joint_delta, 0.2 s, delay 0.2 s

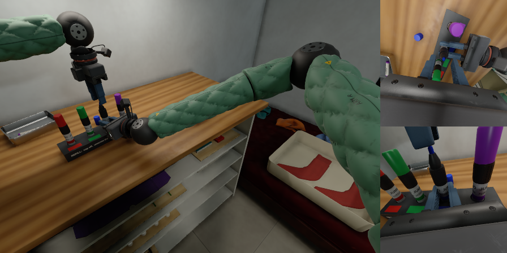R joints 100 12 -113 112 -11 -40 -66, 700 311 57, 53 83 -17, 84 -54 1, 20. L joints 112 58 -100 113 103 -94 -164, 699 309 152, 0 1 -100, -61 -79 -1, 36. Torso joints 443. Base. Camera 149 3 437, 80 -1 -59, -1 -100 0

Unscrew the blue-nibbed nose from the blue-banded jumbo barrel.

R501501500501500500500480 L472506482515470535500500 B500500500
